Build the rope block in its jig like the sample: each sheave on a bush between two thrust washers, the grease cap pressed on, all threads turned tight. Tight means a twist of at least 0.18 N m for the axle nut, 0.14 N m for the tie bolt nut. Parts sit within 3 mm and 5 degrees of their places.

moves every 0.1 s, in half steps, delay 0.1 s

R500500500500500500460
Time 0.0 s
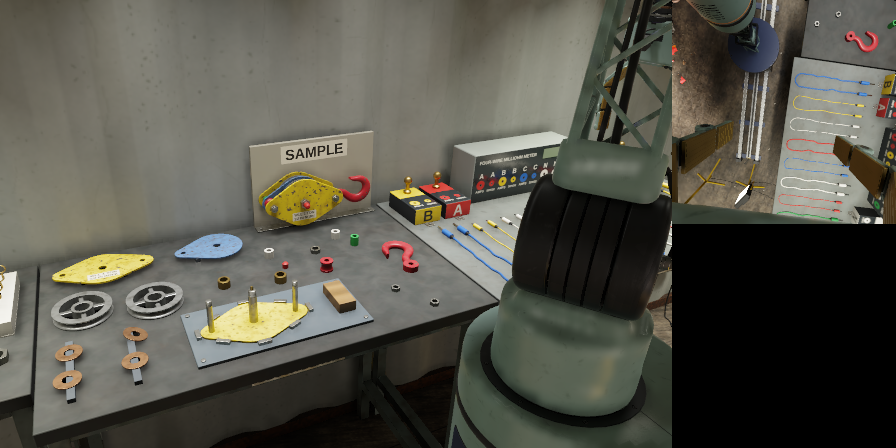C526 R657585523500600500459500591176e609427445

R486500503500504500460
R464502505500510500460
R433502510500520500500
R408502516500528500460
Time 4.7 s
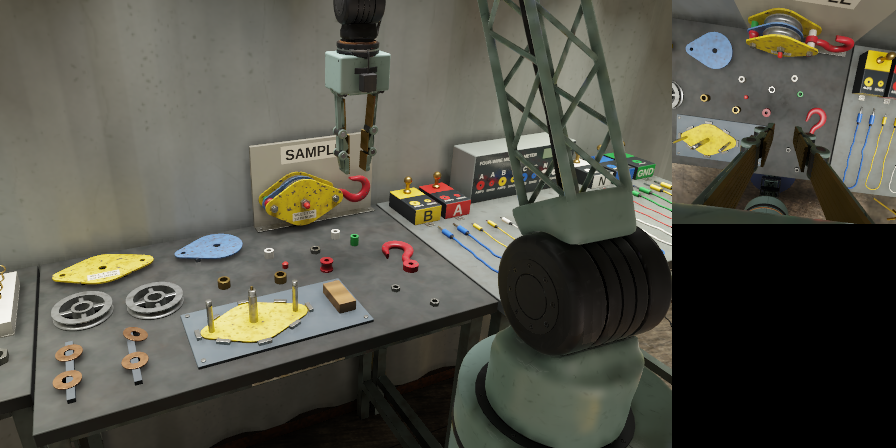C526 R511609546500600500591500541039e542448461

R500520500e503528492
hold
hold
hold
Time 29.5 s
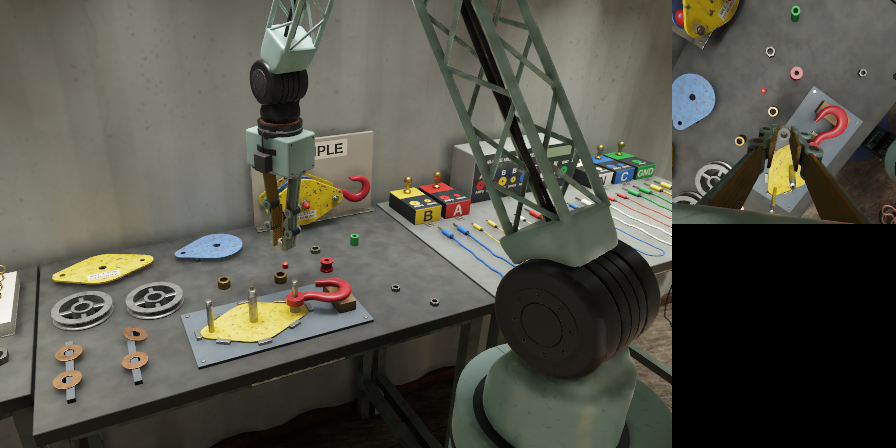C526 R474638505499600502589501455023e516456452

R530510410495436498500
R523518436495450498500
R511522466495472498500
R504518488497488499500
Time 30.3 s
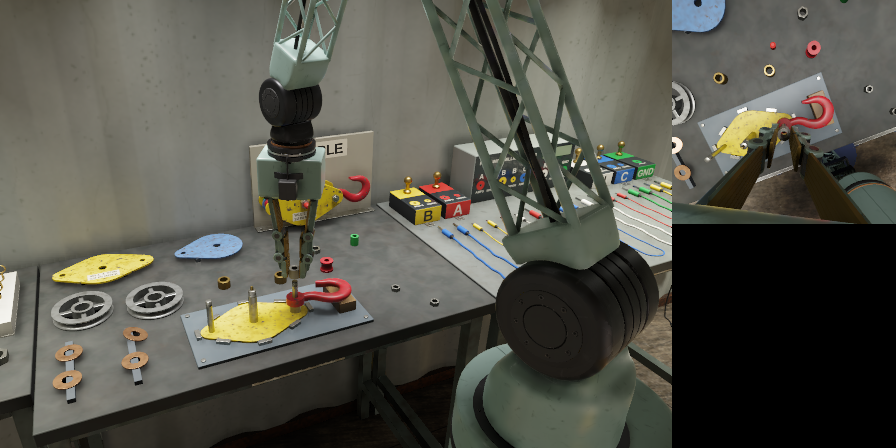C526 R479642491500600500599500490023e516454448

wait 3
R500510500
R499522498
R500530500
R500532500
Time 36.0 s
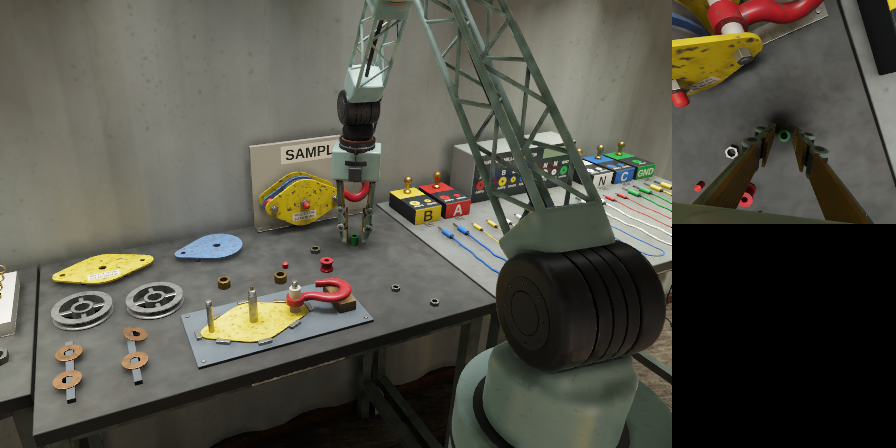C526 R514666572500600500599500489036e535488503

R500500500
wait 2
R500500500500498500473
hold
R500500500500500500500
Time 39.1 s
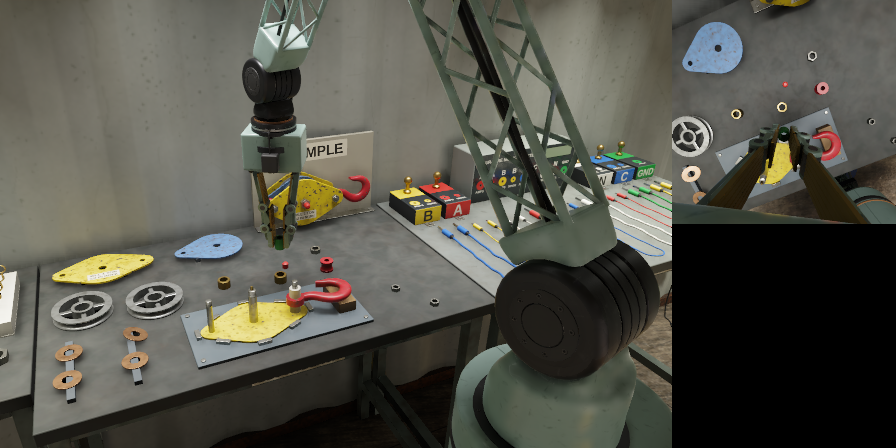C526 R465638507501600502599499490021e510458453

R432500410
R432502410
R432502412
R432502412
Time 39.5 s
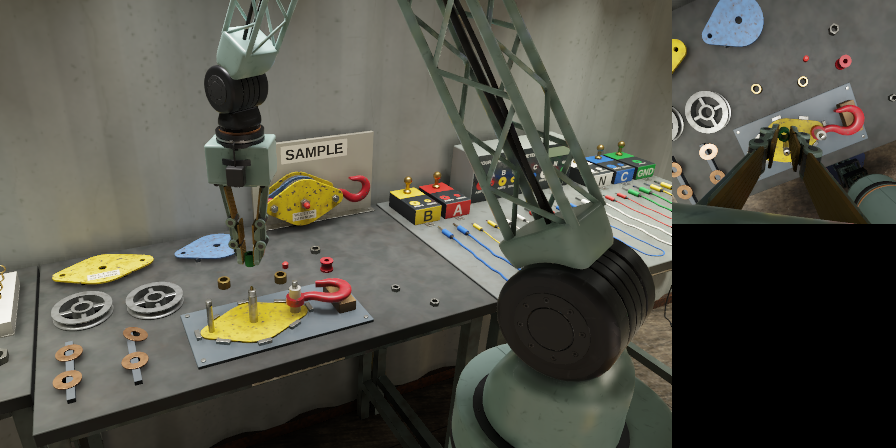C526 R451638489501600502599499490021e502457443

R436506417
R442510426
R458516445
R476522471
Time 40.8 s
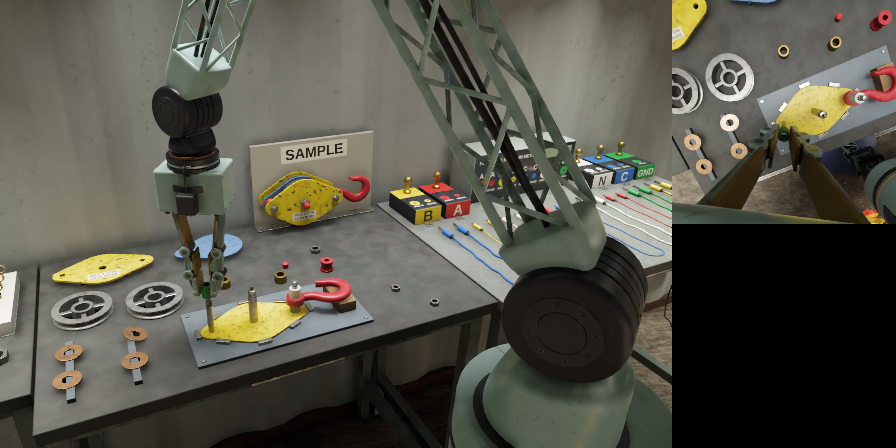C526 R438642473500600500599500490021e493459436

R500522500
R500532500
R500538500
R500550500
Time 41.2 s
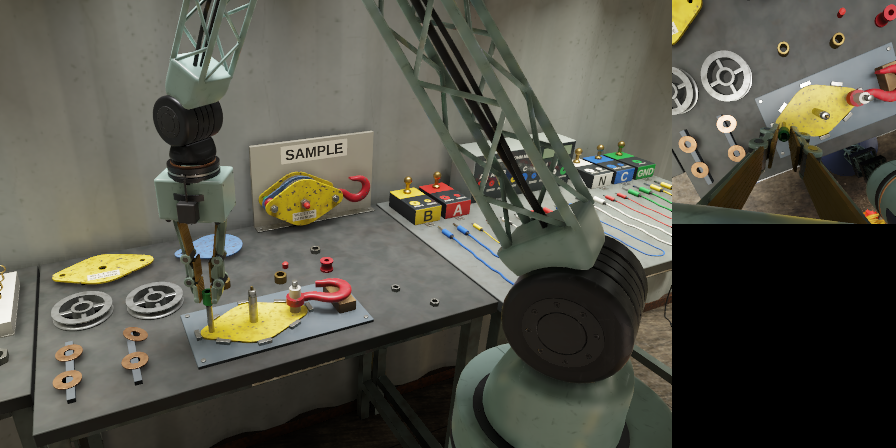C526 R438648473500600500599500490021e489463438

R500562500
R500564500
R498554501
R500536500
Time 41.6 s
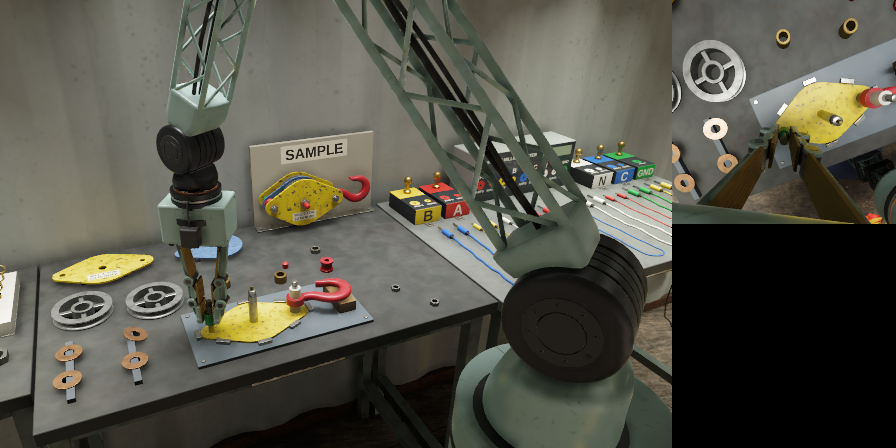C526 R438660473500600500599500490021e482470443

R500520500
R500508500
hold
hold
hold
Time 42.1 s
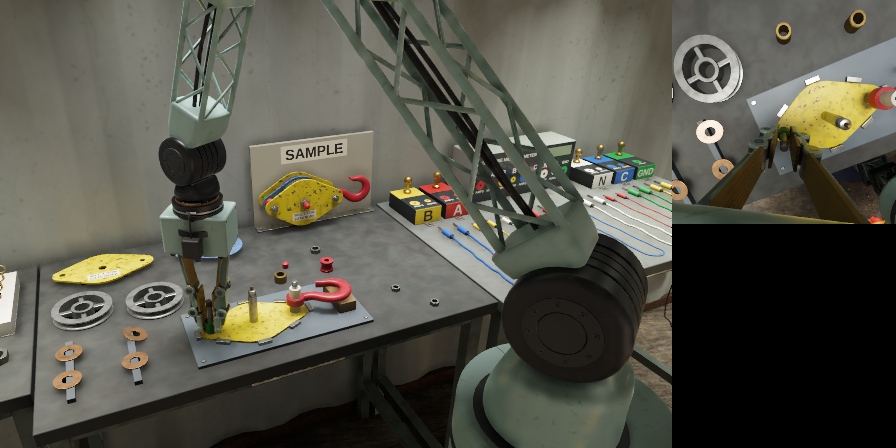C526 R438663473500600500599500490021e480472444

hold
R500500500500500500540
R500498500500500500540
R500498500500500500540
R500494500500500500534
R500480500
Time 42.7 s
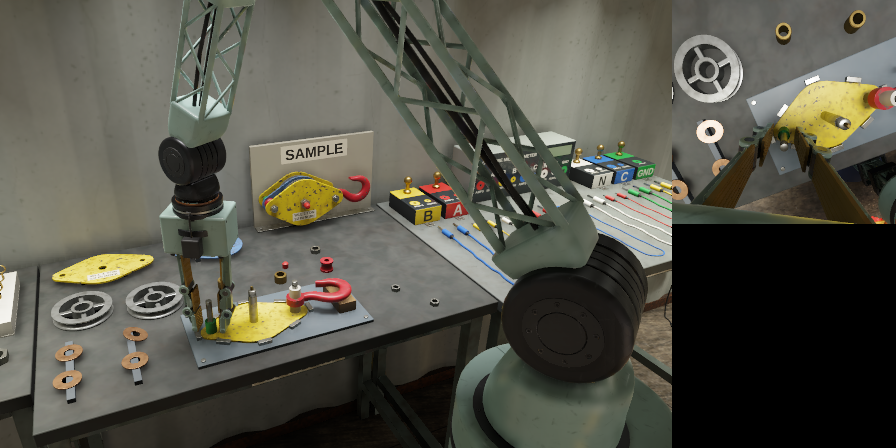C526 R438662473500600500599500490062e481471444

R500458500
R500430500
R499416498
R489420493
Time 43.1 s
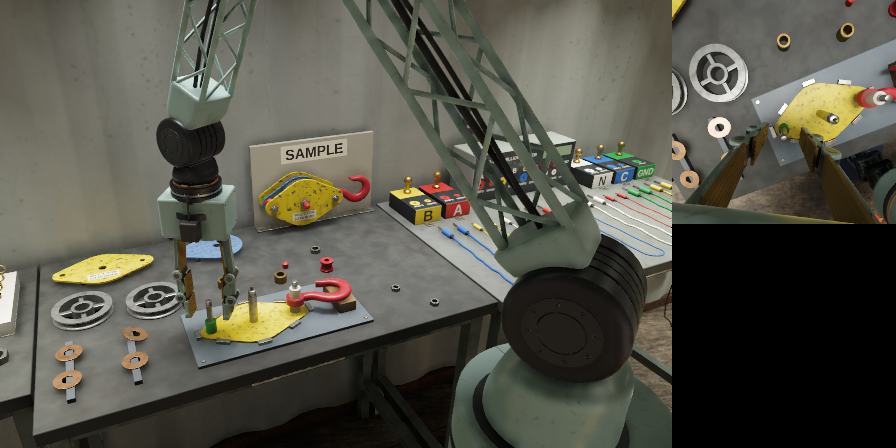C526 R438650473499600500599501490062e488463439

R475438484
R451466467
R432490451
R416510442
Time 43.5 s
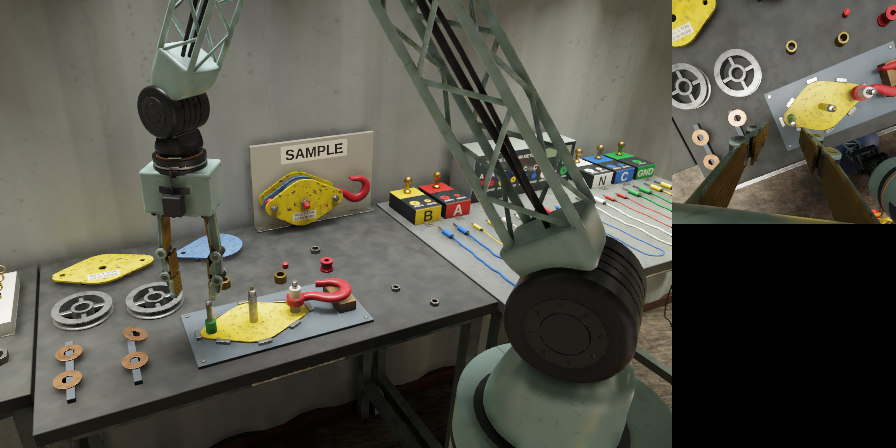C526 R427641465500600500599500489062e489460432

R415520440
R420530443
R424542447
R439554459
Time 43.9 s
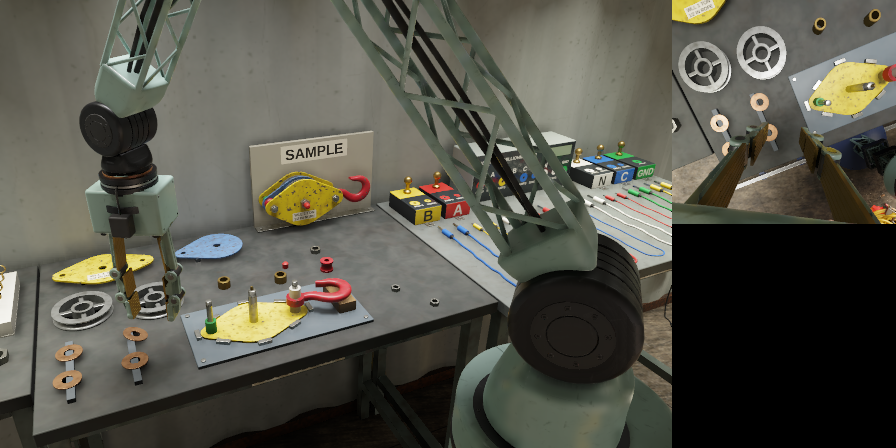C526 R412647455501600501599499490062e476467426

R459560471
R477550485
R492534495
R500516500
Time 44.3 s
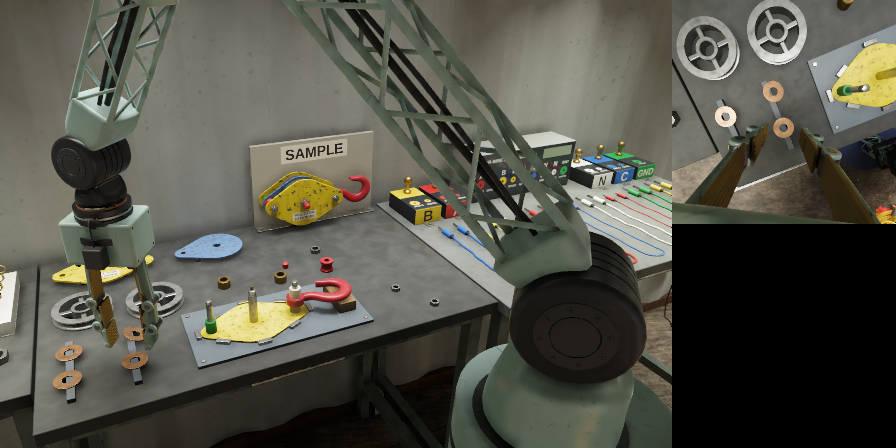C526 R407657450501600500599499490062e467474426

hold
hold
hold
hold
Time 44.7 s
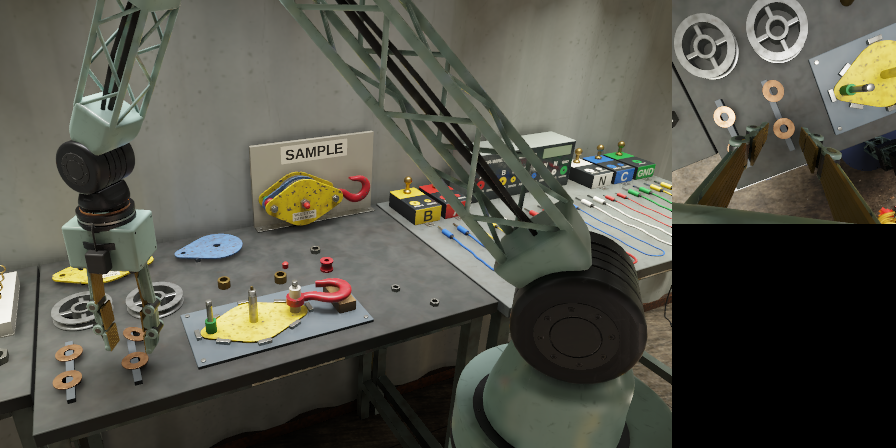C526 R407657451500600500599500490062e467474426

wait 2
R500514500
R500528500
R500536500
R500532500
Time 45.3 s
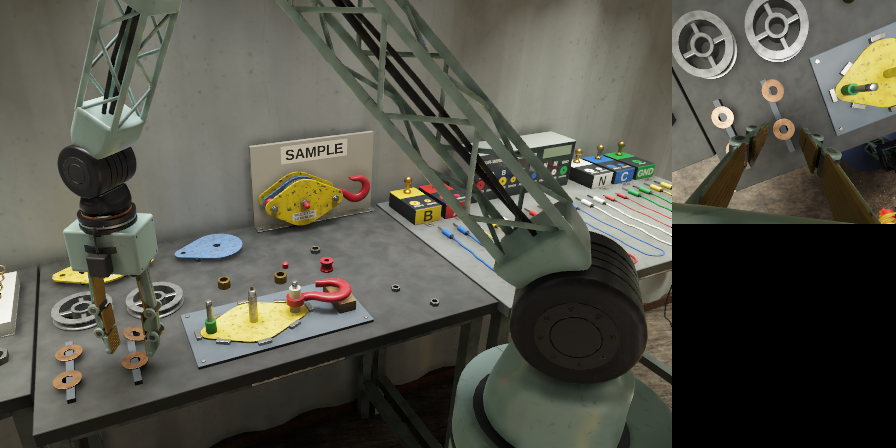C526 R407661451500600500599500490062e465477427

R502526499
R500518500
hold
hold
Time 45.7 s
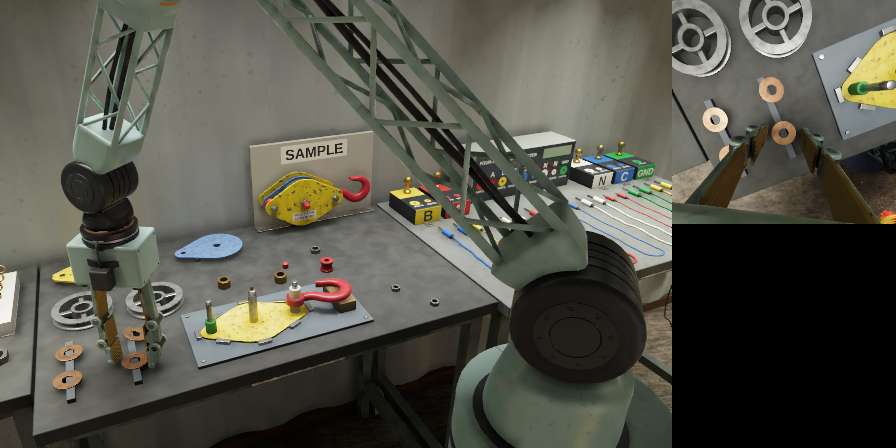C526 R407666451500600500599500490062e462479428

hold
R500500500500500500472
hold
hold
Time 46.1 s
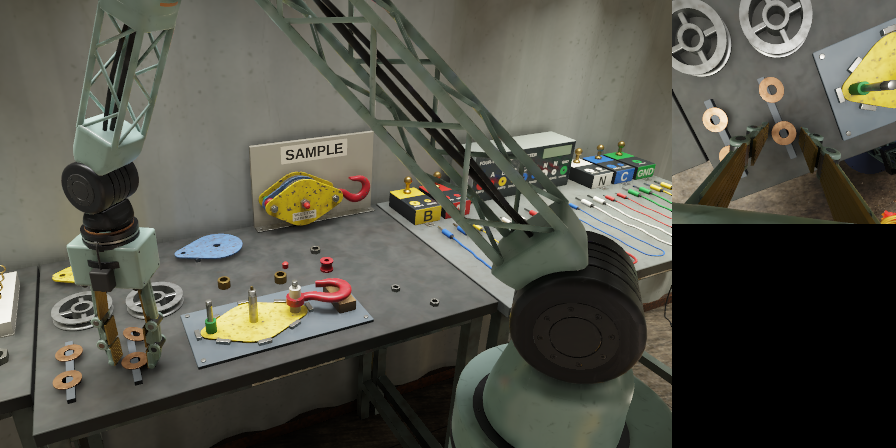C526 R407666451500600500599500490049e462479428

hold
hold
hold
R500496500
R502478499
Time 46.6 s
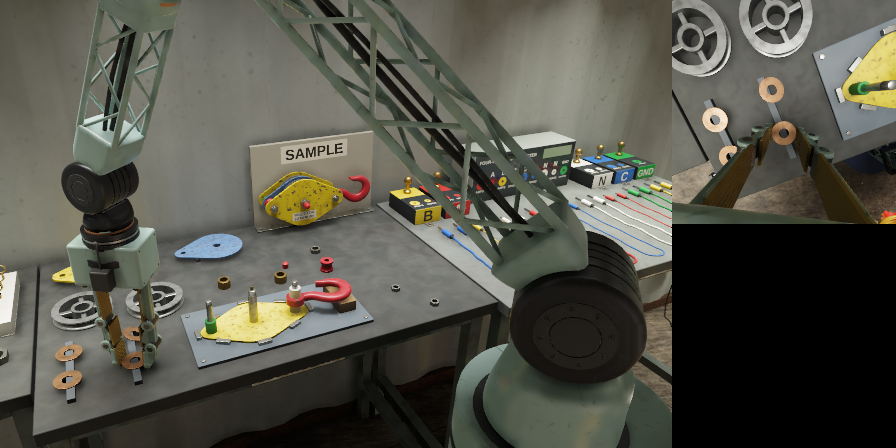C526 R407666451500600500599500490046e462479428

R505454502
R516426509
R529410519
R550412530
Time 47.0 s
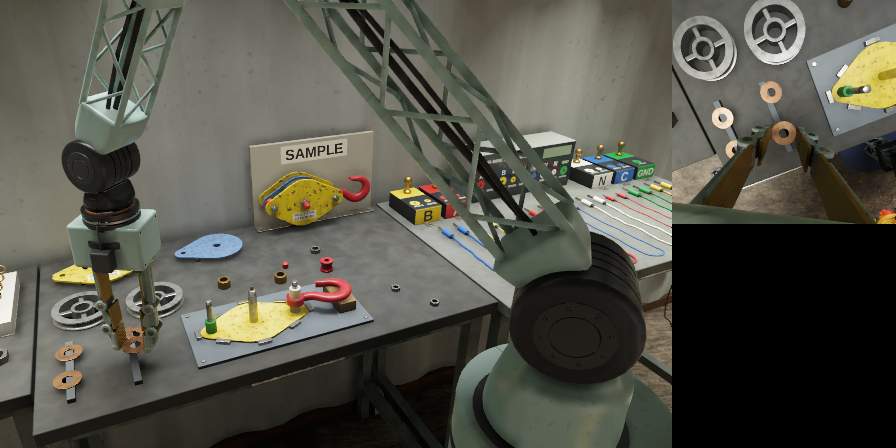C526 R410652453499600500599501490046e472470426

R569428540
R583454550
R592470555
R593486559
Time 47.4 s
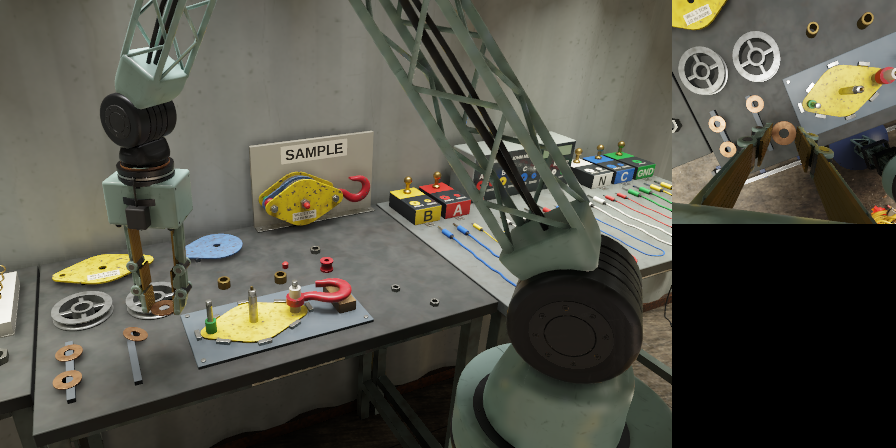C526 R426641462498600500599502490046e488460429

R595494558
R597500557
R597502557
R589504554
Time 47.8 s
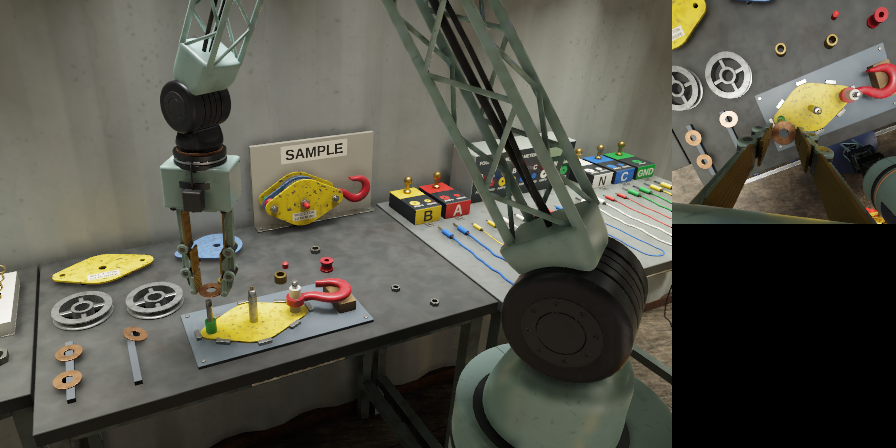C526 R446640474498600499599502490046e499456437

R578508547
R555510533
R533512520
R514508508
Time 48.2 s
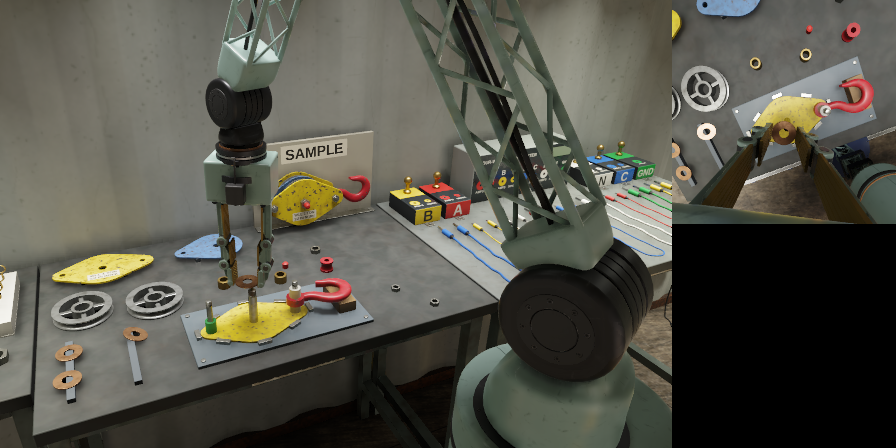C526 R458641481499600499599501489046e505456442

R503504503
hold
hold
hold
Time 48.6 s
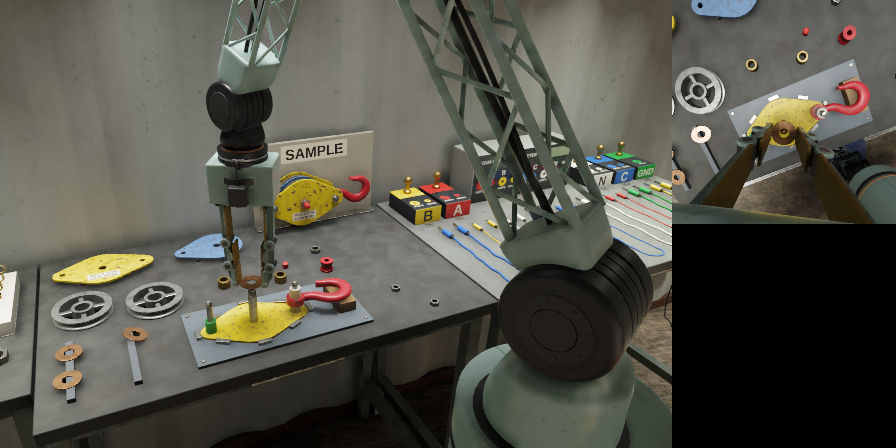C526 R458642482500600500599500490046e504456442

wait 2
R500510500
R500520500
R500526500
R499526498
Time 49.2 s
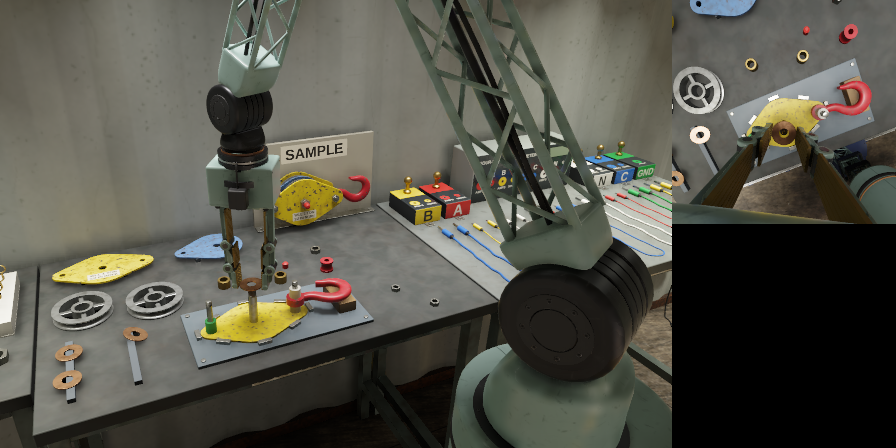C526 R458645482500600500599500490046e502458444

R500532500
R500538500
R500550500
R500558500
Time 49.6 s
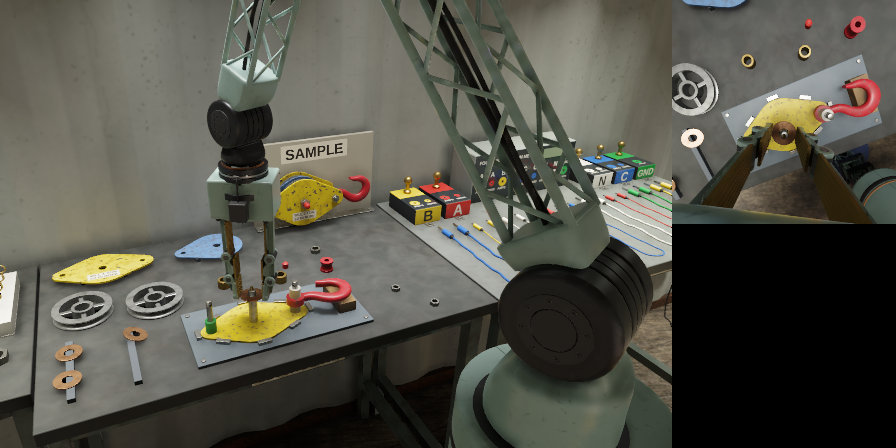C526 R458652482500600500599500490046e497463448

R500556500
R500544500
R500530500
R500518500
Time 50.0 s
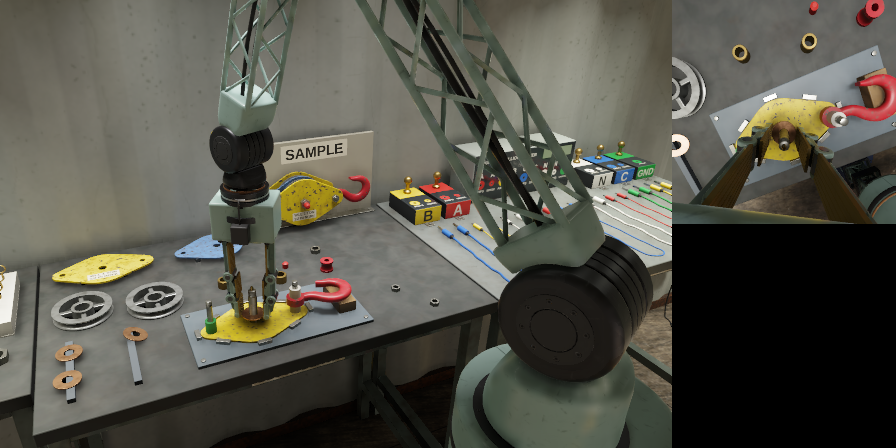C526 R458663482500600500599500490046e491469453

R500506500
hold
hold
hold
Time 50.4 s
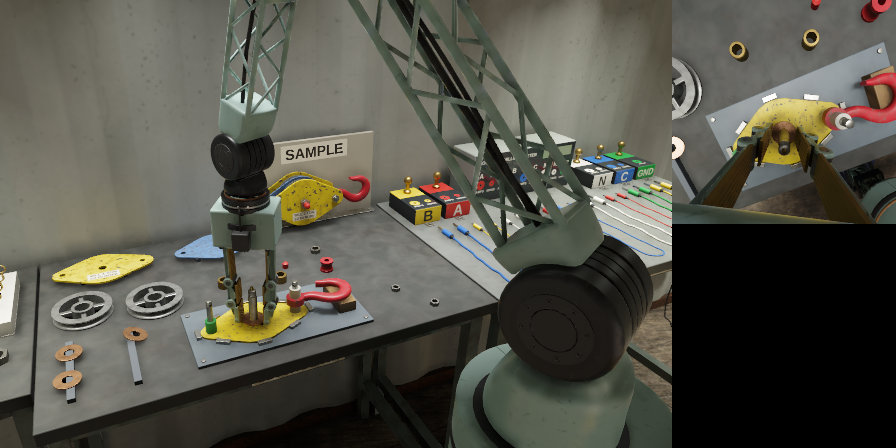C526 R458664482500600500599500490046e490469454

hold
R500500500500500500514
R500498500
hold
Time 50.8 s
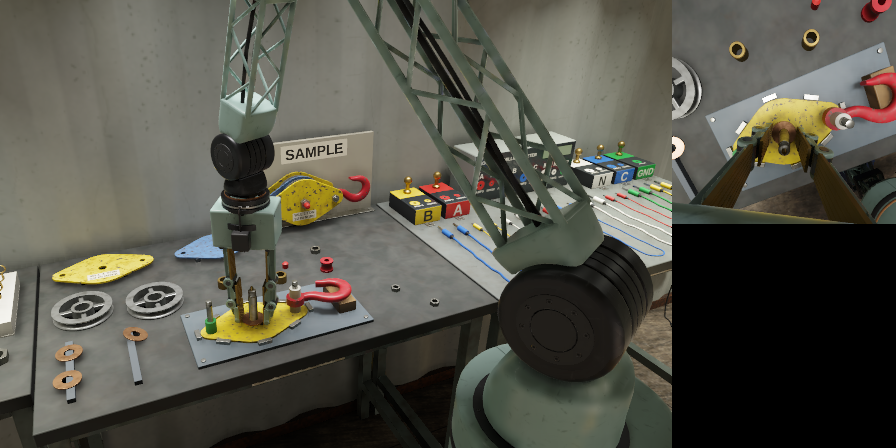C526 R458664482500600500599500490049e491469454

R500494500
R500478500
R500456500
R500430500
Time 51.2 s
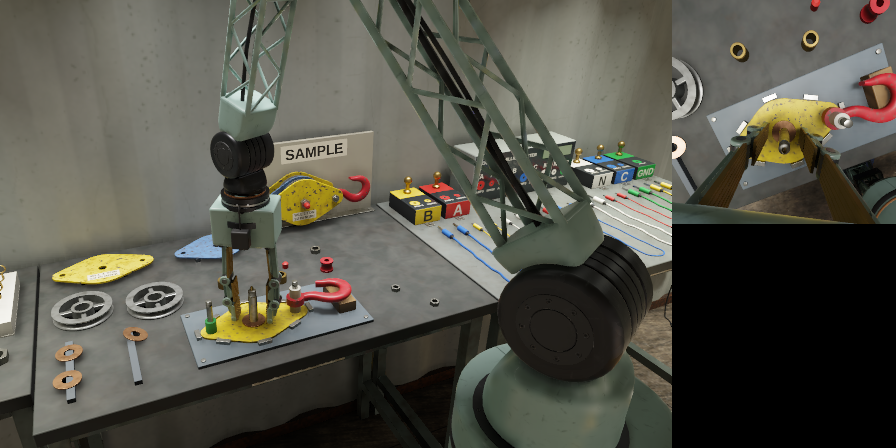C526 R458661482500600500599500490060e493466451

R499416503
R489418517
R479436536
R463464561
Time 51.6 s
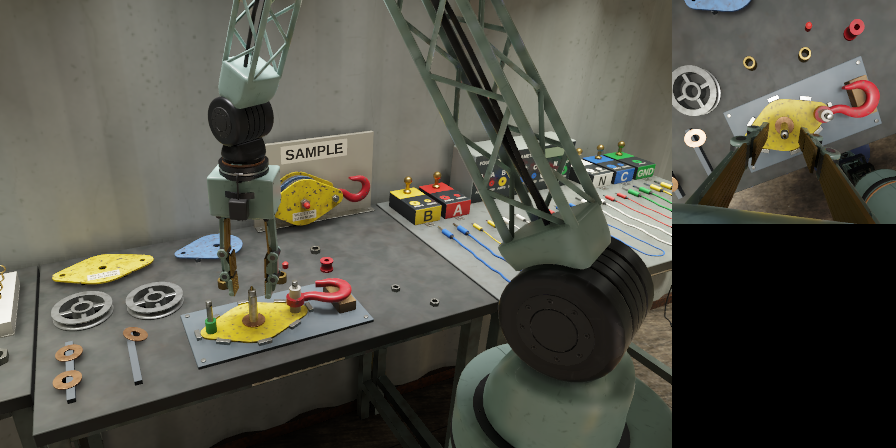C526 R457645484499600500599501490060e502458444

R453484580
R446504593
R446516593
R447526591
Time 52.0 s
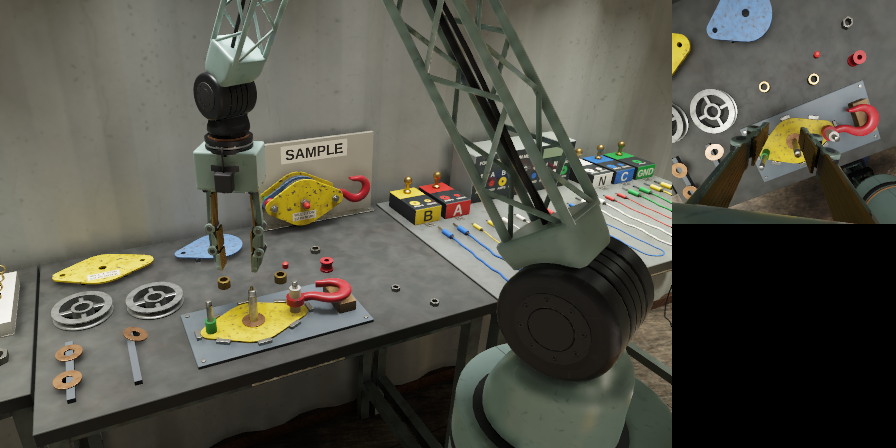C526 R446642502501600499599499490060e498465453

R449536586
R459548571
R469556553
R482548531
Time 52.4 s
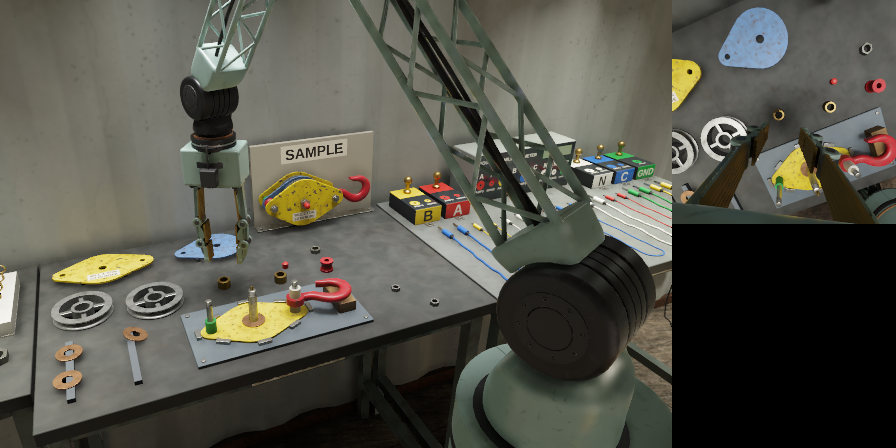C526 R438649516501600498599499490060e490476464

R492534514
R499518503
R501508502
hold
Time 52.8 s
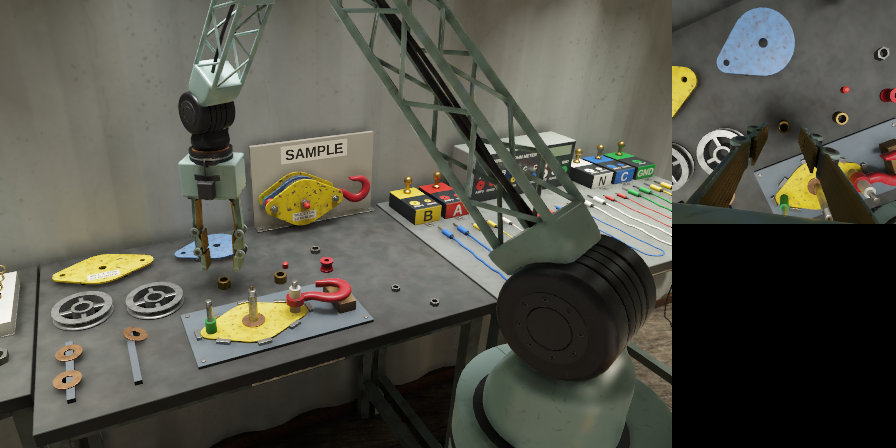C526 R436655519500600499599500490060e488479466

hold
hold
hold
hold
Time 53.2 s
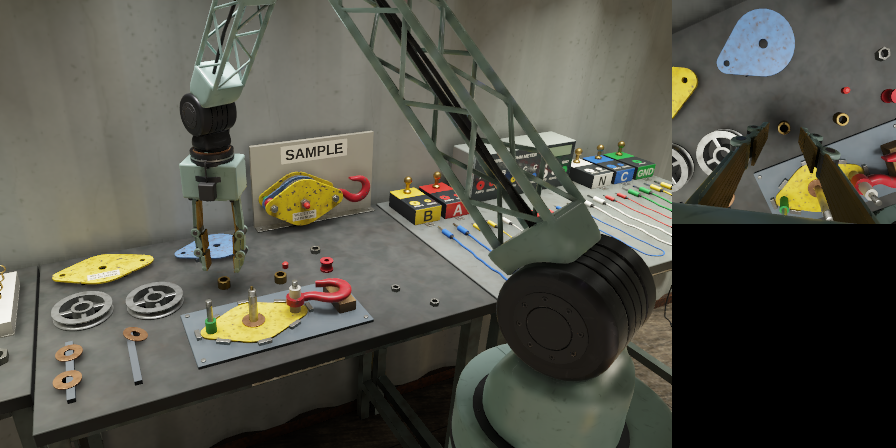C526 R436655519500600500599500490060e488479466

R500518500500500500483
R500536500
R500548500
R500544500
R500532500
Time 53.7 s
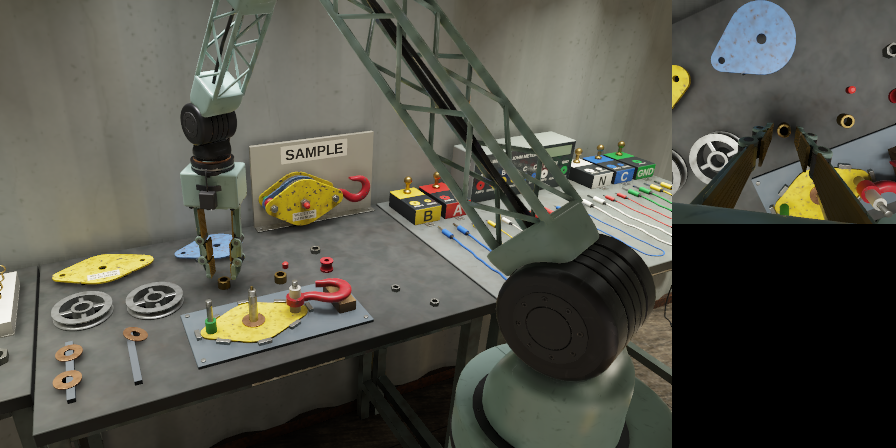C526 R436663519500600500599500490043e485484470

R500522500
R500510500
hold
R500500500
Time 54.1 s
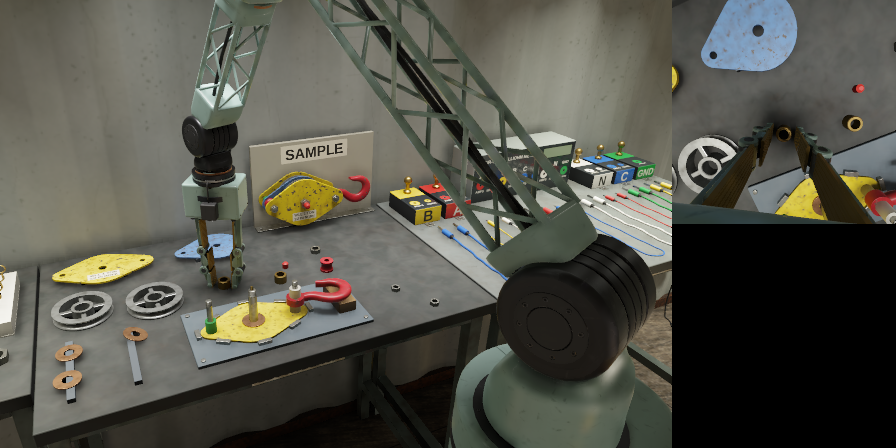C526 R436667519500600500599500490043e484486471

hold
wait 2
R500500500500500500472
hold
hold
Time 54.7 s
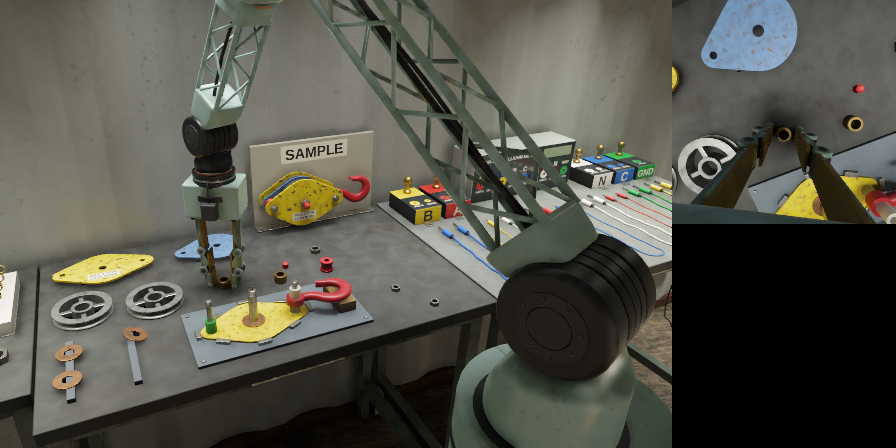C526 R436667519500600500599500490043e484485471

hold
hold
hold
R500488500
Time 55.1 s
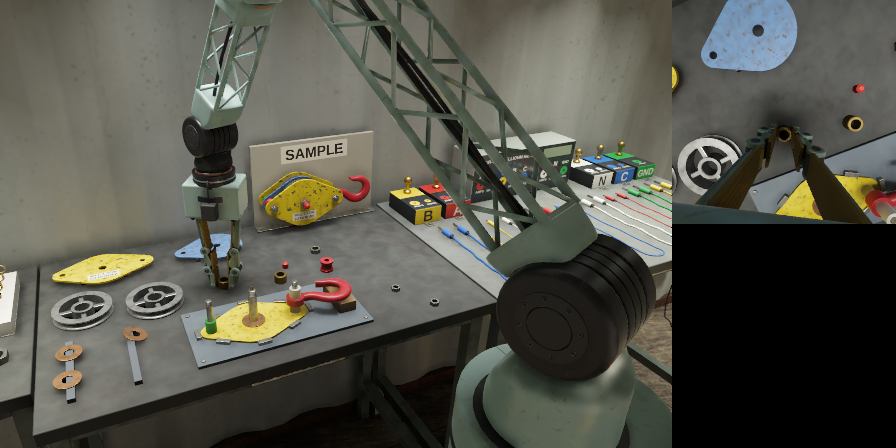C526 R436667519500600500599500490028e484485471

R500468500
R502438495
R507414489
R514402475
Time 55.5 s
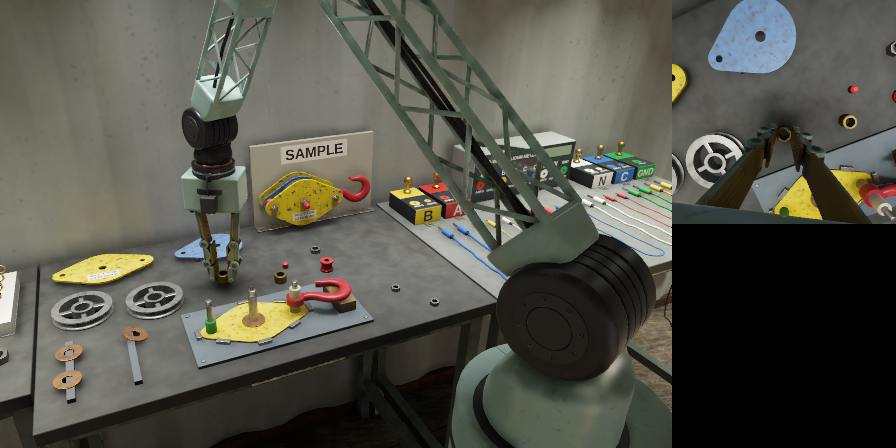C526 R437658518500600500599500490028e489478466

R526406456
R536428437
R547450420
R552474412
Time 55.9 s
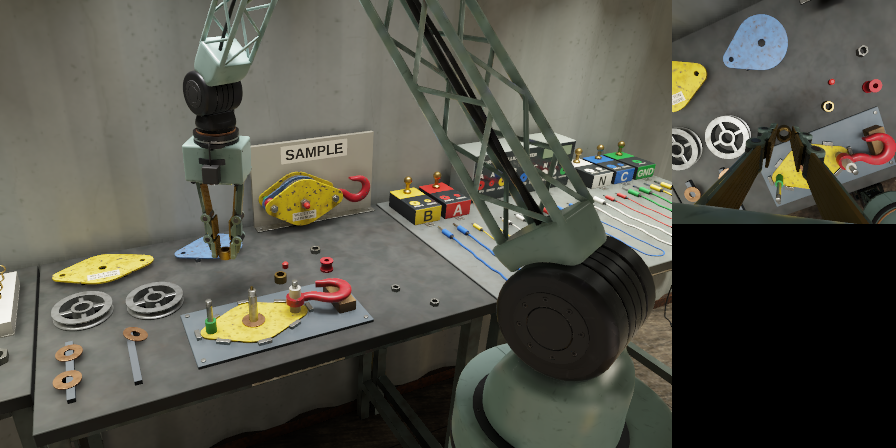C526 R442640508499600501599501490028e499464453

R556490406
R553500409
R550506417
R539508434
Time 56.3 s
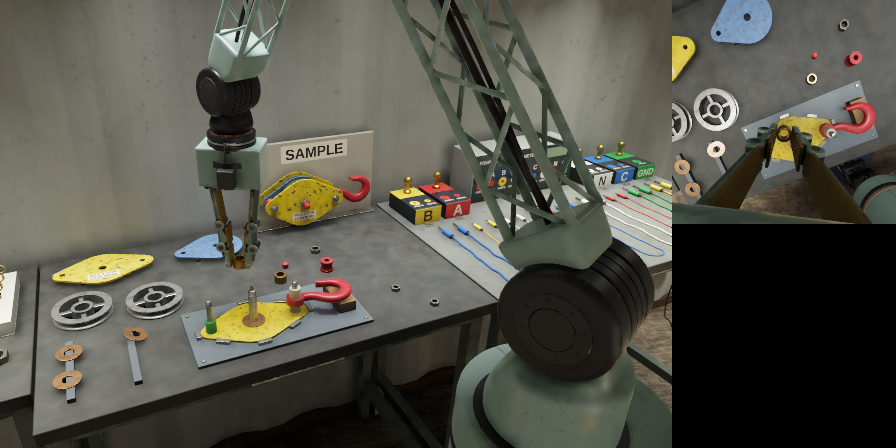C526 R453638490499600502599502490028e505456443

R527512458
R513510478
hold
hold
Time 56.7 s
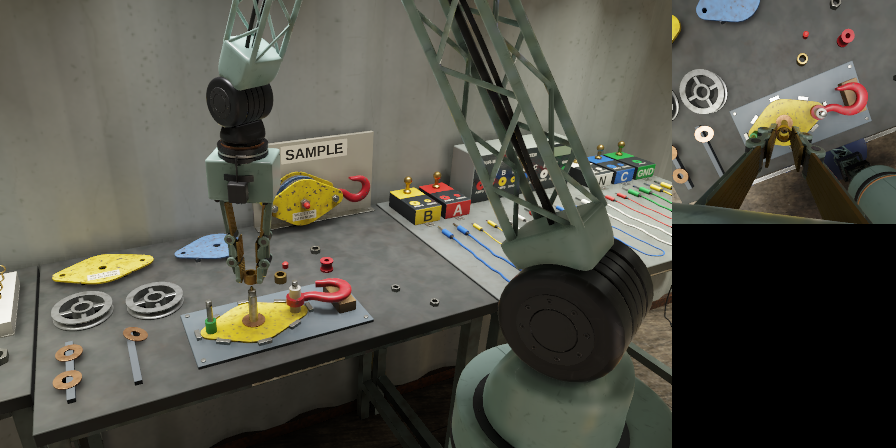C526 R458640482500600500599500490028e505455441

hold
hold
hold
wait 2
R500510500
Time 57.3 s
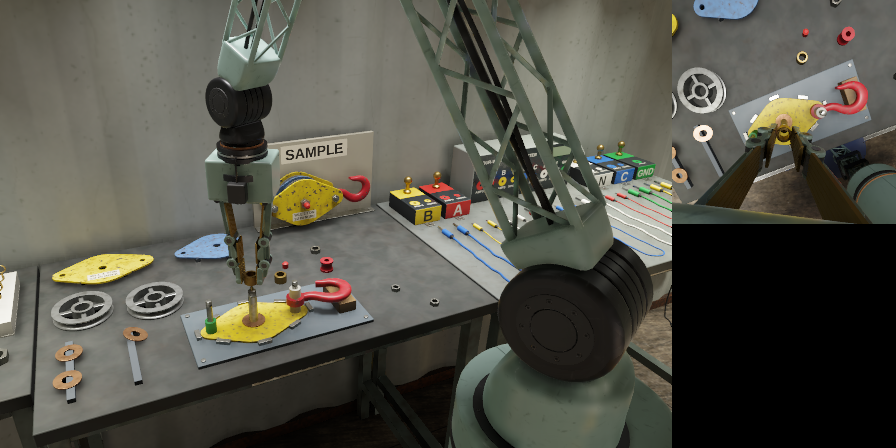C526 R458640482500600500599500490028e505455441

R501520497
R499528498
R500526500
R500532500
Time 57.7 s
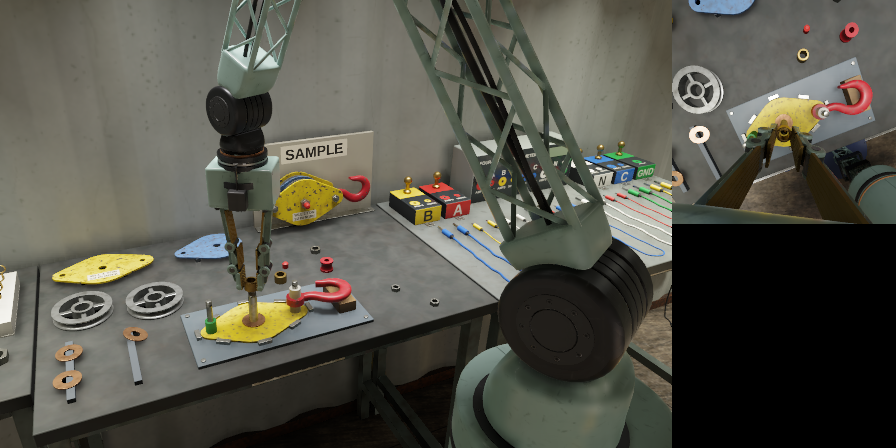C526 R458645481500600500599500490028e502458444

R500538500
R500550500
R502558499
R500558500
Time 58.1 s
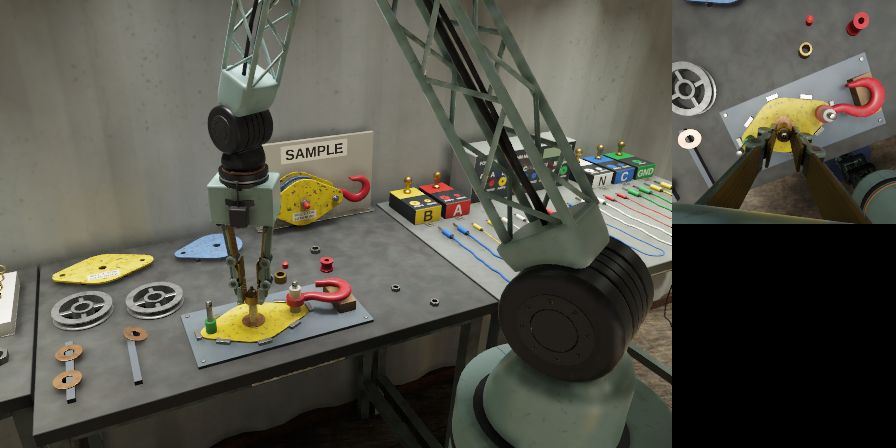C526 R458655481500600500599500490028e496464449

R500546500
R500530500
R500518500
hold
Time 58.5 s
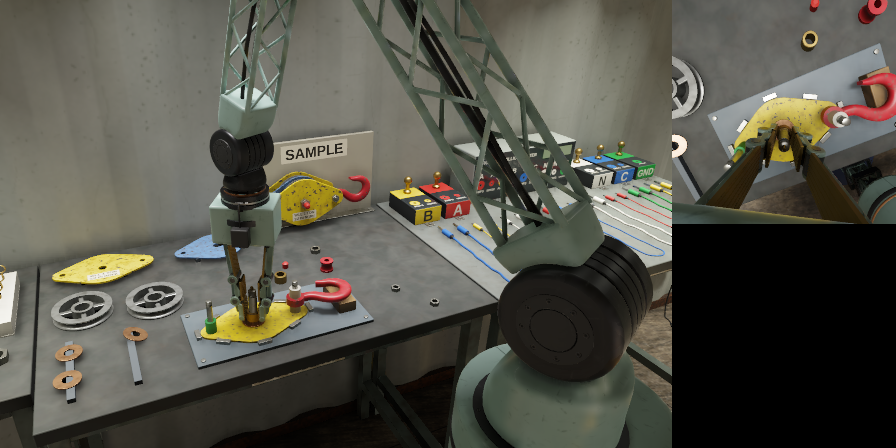C526 R458663481500600500599500490028e491468453

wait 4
R500500500500500500540
R500498500500500500540
R500498500500500500540
R500494500500500500540
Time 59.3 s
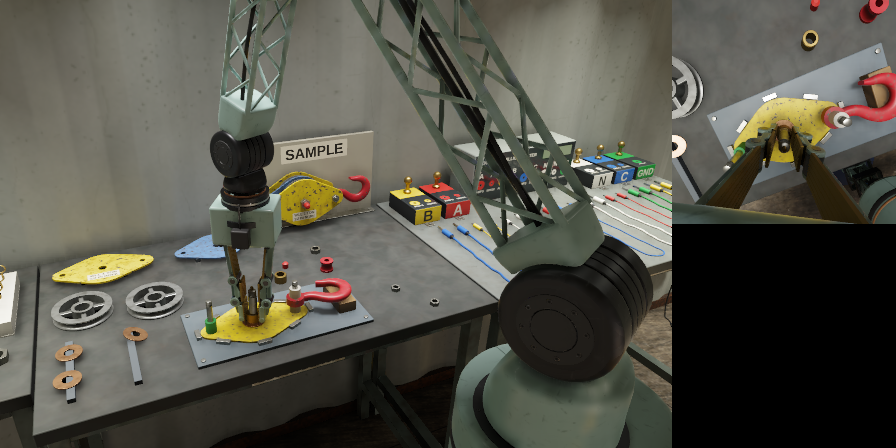C526 R458663481500600500599500490033e491468453

R500478500500500500540
R500454500500500500540
R500424500500500500540
R500408500500500500540
